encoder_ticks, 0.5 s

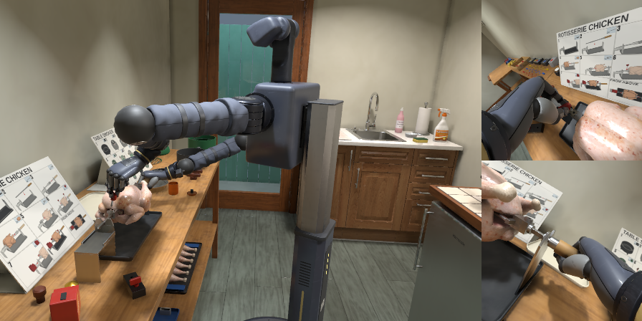R joints 52 13 -86 73 -17 -19 89, 604 130 76, 32 46 -83, 70 47 54, 0, tips 39 75 92, 20 37 70, 6 36 68, -9 33 62, -21 32 59. L joints 93 70 -116 130 38 -104 147, 438 404 201, 25 13 -96, -17 -97 -17, 0, tips 15 -38 124, 16 -55 125, 6 -45 63, -11 -43 56, -22 -42 51. Torso joints 818. Base. Camera -395 1115 613, 45 -85 -27, -88 -48 4
2640,2196,1070,2880,1856,1829,3056,0,39,75,92,20,37,70,6,36,68,-9,33,62,-21,32,59,3111,2846,730,3528,2483,869,3716,0,15,-38,124,16,-55,125,6,-45,63,-11,-43,56,-22,-42,51,818,0,0,2048

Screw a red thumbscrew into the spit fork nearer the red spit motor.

2617,2207,1107,2884,1857,1868,3087,0,37,86,80,22,39,65,6,39,64,-9,36,58,-19,35,56,3099,2845,724,3520,2477,886,3723,0,21,-66,111,22,-27,110,6,-45,63,-11,-43,56,-22,-42,51,819,0,0,2048
